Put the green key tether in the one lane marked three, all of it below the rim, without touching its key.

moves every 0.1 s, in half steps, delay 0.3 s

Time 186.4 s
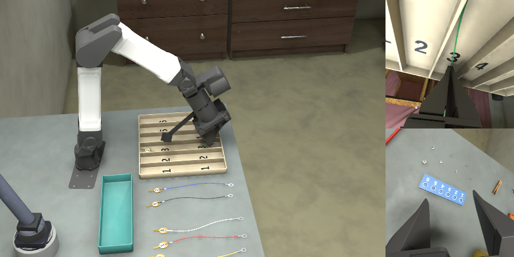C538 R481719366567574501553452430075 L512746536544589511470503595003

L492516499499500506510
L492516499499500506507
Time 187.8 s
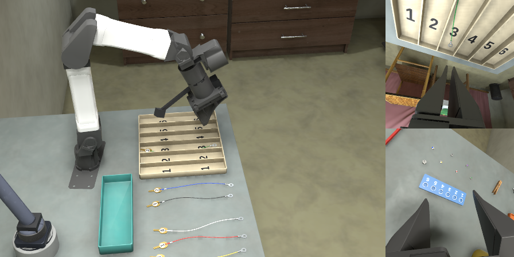C538 R481719366567574501553452430075 L507722534541590511470502595009

hold
hold
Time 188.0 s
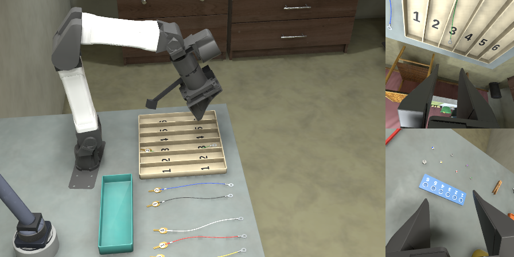C538 R481719366567574501553452430075 L502716533541591511471502596047

hold
hold
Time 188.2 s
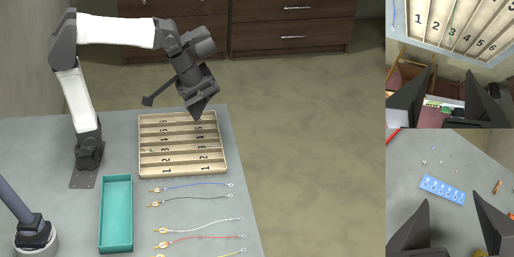C538 R481719366567574501553452430075 L500714533541591511470502595060

hold
hold
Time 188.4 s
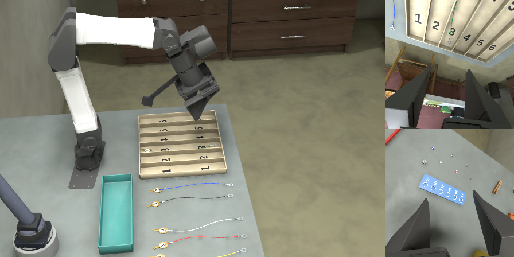C538 R481719366567574501553452430075 L500714533541591511470502595060

hold
hold
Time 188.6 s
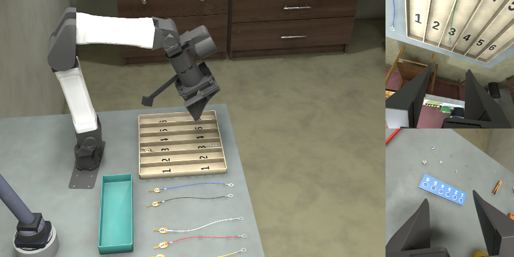C538 R481719366567574501553452430075 L500714533541591511470502595060

hold
hold
